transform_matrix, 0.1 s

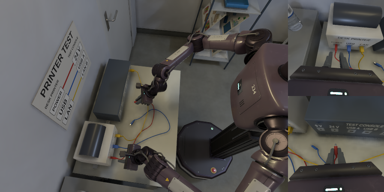R 600 -45 85, 55 11 -83, 18 -98 -1, 11. L 626 292 113, 64 1 -76, 0 -100 -1, 22. Base. Camera 491 409 1027, 7 -47 -88, -99 -15 0
right matrix: 0.815 0.181 0.550 0.600 0.147 -0.983 0.106 -0.045 0.560 -0.006 -0.829 0.085; gripper: 0.011
left matrix: 0.765 0.004 0.645 0.626 -0.003 -1.000 0.009 0.292 0.645 -0.009 -0.764 0.113; gripper: 0.022
base: 0.000 0.000 0.000

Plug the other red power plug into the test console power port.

right matrix: 0.828 0.060 0.557 0.598 0.049 -0.998 0.034 -0.033 0.559 -0.001 -0.829 0.088; gripper: 0.000
left matrix: 0.765 0.003 0.645 0.626 -0.003 -1.000 0.009 0.292 0.645 -0.009 -0.764 0.113
